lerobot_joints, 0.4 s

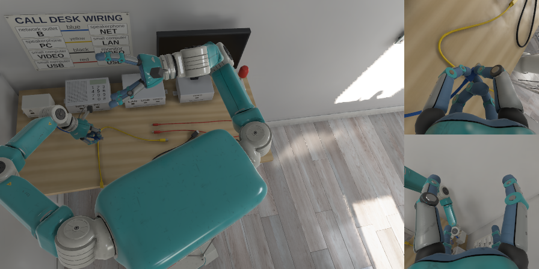R joints 84 30 -20 128 66 -64 134, 305 52 630, 26 96 -7, 96 -27 -4, 126, tips 0 -73 123, 72 0 123, 0 72 123, -72 0 123. L joints 69 41 -83 77 -64 62 -79, 463 118 80, -25 -46 -85, -36 -77 52, 0, tips 0 15 122, 10 0 122, 0 17 79, -12 0 122. Torso joints 484. Base. Camera -116 159 1196, 30 -35 -89, -54 -83 15
{"right_j1.pos": 83.9, "right_j2.pos": 30.4, "right_j3.pos": -20.2, "right_j4.pos": 128.1, "right_j5.pos": 66.0, "right_j6.pos": -64.3, "right_j7.pos": 134.0, "right_grip.pos": 100, "right_thumb_x.pos": 0.0, "right_thumb_y.pos": -72.6, "right_thumb_z.pos": 123.2, "right_index_x.pos": 72.4, "right_index_y.pos": 0.0, "right_index_z.pos": 123.3, "right_middle_x.pos": 0.0, "right_middle_y.pos": 72.4, "right_middle_z.pos": 123.3, "right_ring_x.pos": -72.4, "right_ring_y.pos": 0.0, "right_ring_z.pos": 123.3, "left_j1.pos": 69.4, "left_j2.pos": 41.2, "left_j3.pos": -82.9, "left_j4.pos": 76.7, "left_j5.pos": -64.3, "left_j6.pos": 61.8, "left_j7.pos": -79.1, "left_grip.pos": 0, "left_thumb_x.pos": 0.0, "left_thumb_y.pos": 14.7, "left_thumb_z.pos": 122.3, "left_index_x.pos": 10.4, "left_index_y.pos": 0.0, "left_index_z.pos": 122.2, "left_middle_x.pos": 0.0, "left_middle_y.pos": 17.1, "left_middle_z.pos": 79.0, "left_ring_x.pos": -11.7, "left_ring_y.pos": 0.0, "left_ring_z.pos": 122.1, "t1.pos": 483.6, "forward.pos": 0.0, "left.pos": 0.0, "turn_left.pos": 0.0}

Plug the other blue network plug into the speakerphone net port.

{"right_j1.pos": 83.9, "right_j2.pos": 30.5, "right_j3.pos": -20.2, "right_j4.pos": 128.1, "right_j5.pos": 66.1, "right_j6.pos": -64.3, "right_j7.pos": 134.0, "right_grip.pos": 100, "right_thumb_x.pos": 0.0, "right_thumb_y.pos": -72.5, "right_thumb_z.pos": 123.2, "right_index_x.pos": 72.3, "right_index_y.pos": 0.0, "right_index_z.pos": 123.3, "right_middle_x.pos": 0.0, "right_middle_y.pos": 72.3, "right_middle_z.pos": 123.3, "right_ring_x.pos": -72.3, "right_ring_y.pos": 0.0, "right_ring_z.pos": 123.3, "left_j1.pos": 70.9, "left_j2.pos": 43.8, "left_j3.pos": -85.1, "left_j4.pos": 81.3, "left_j5.pos": -68.0, "left_j6.pos": 52.8, "left_j7.pos": -59.2, "left_grip.pos": 0, "left_thumb_x.pos": 0.0, "left_thumb_y.pos": 14.4, "left_thumb_z.pos": 122.4, "left_index_x.pos": -7.3, "left_index_y.pos": 0.0, "left_index_z.pos": 112.1, "left_middle_x.pos": 0.0, "left_middle_y.pos": 16.8, "left_middle_z.pos": 78.7, "left_ring_x.pos": 6.8, "left_ring_y.pos": 0.0, "left_ring_z.pos": 110.8, "t1.pos": 483.6, "forward.pos": 0.0, "left.pos": 0.0, "turn_left.pos": 0.0}
